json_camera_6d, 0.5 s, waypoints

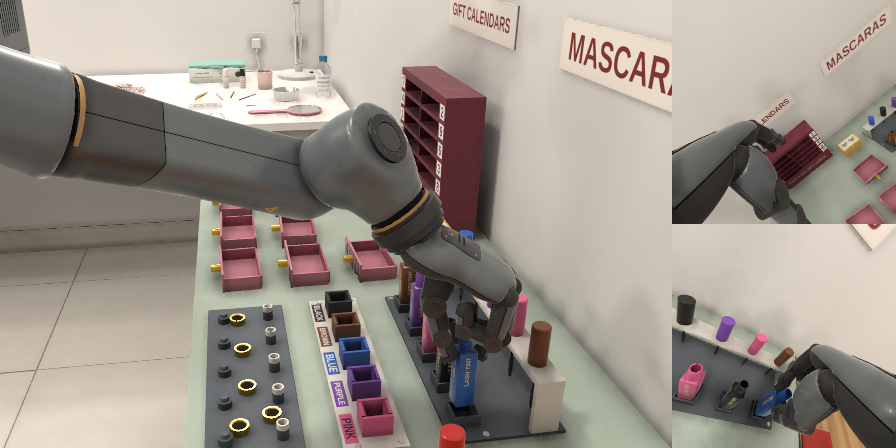R 126 119 654, 1 92 39, 99 5 -14, 5, tips 16 30 123, 25 59 125, 6 44 68, -13 40 60. L -25 -356 982, 0 92 39, -99 5 -11, 96, tips 17 13 122, 29 -106 123, 6 -107 125, -18 -107 121. Base. Camera 448, 0 -92 -39
{"right": {"position": [0.126, 0.119, 0.654], "rotation": [0.153, -0.384, 0.910, 0.988, 0.054, -0.144], "gripper": 0.005, "thumb": [0.016, 0.030, 0.123], "index": [0.025, 0.059, 0.125], "middle": [0.006, 0.044, 0.068], "ring": [-0.013, 0.040, 0.060]}, "left": {"position": [-0.025, -0.356, 0.982], "rotation": [0.121, 0.388, -0.914, -0.993, 0.047, -0.111], "gripper": 0.096, "thumb": [0.017, 0.013, 0.122], "index": [0.029, -0.106, 0.123], "middle": [0.006, -0.107, 0.125], "ring": [-0.018, -0.107, 0.121]}, "base": [0.000, 0.000, 0.000]}

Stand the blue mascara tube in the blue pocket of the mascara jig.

{"right": {"position": [0.065, 0.084, 0.699], "rotation": [0.153, -0.384, 0.910, 0.988, 0.056, -0.142], "gripper": 0.000, "thumb": [0.017, 0.039, 0.121], "index": [0.024, 0.049, 0.121], "middle": [0.006, 0.044, 0.064], "ring": [-0.013, 0.041, 0.057]}, "left": {"position": [-0.025, -0.356, 0.982], "rotation": [0.121, 0.388, -0.914, -0.993, 0.049, -0.111], "gripper": 0.096, "thumb": [0.017, 0.013, 0.122], "index": [0.029, -0.106, 0.123], "middle": [0.006, -0.107, 0.125], "ring": [-0.018, -0.107, 0.121]}, "base": [0.000, 0.000, 0.000]}
